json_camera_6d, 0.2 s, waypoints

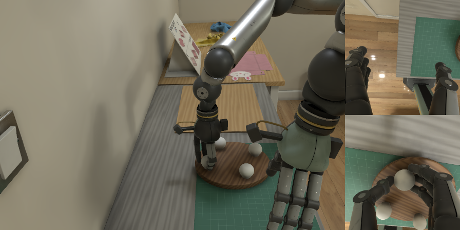R 106 137 969, 6 89 45, -14 -44 89, 36, tips 0 -24 144, 23 19 145, 0 30 147, -23 20 145. L 187 141 568, -19 86 48, 11 -47 88, 126, tips 0 76 145, 23 -74 147, 0 -74 147, -23 -74 147. Base. Camera 617, -7 -89 -45
{"right": {"position": [0.106, 0.137, 0.969], "rotation": [-0.989, 0.113, -0.095, -0.135, -0.440, 0.888], "gripper": 0.036, "thumb": [0.000, -0.024, 0.144], "index": [0.023, 0.019, 0.145], "middle": [0.000, 0.030, 0.147], "ring": [-0.023, 0.020, 0.145]}, "left": {"position": [0.187, 0.141, 0.568], "rotation": [-0.976, -0.218, 0.001, 0.105, -0.468, 0.877], "gripper": 0.126, "thumb": [0.000, 0.076, 0.145], "index": [0.023, -0.074, 0.147], "middle": [0.000, -0.074, 0.147], "ring": [-0.023, -0.074, 0.147]}, "base": [0.000, 0.000, 0.000]}

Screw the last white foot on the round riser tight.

{"right": {"position": [0.103, 0.136, 0.969], "rotation": [-0.931, -0.116, 0.347, 0.361, -0.444, 0.820], "gripper": 0.021, "thumb": [0.000, -0.003, 0.136], "index": [0.023, 0.012, 0.143], "middle": [0.000, 0.011, 0.142], "ring": [-0.023, 0.013, 0.143]}, "left": {"position": [0.187, 0.141, 0.568], "rotation": [-0.976, -0.218, 0.001, 0.105, -0.467, 0.878], "gripper": 0.126, "thumb": [0.000, 0.076, 0.145], "index": [0.023, -0.074, 0.147], "middle": [0.000, -0.074, 0.147], "ring": [-0.023, -0.074, 0.147]}, "base": [0.000, 0.000, 0.000]}
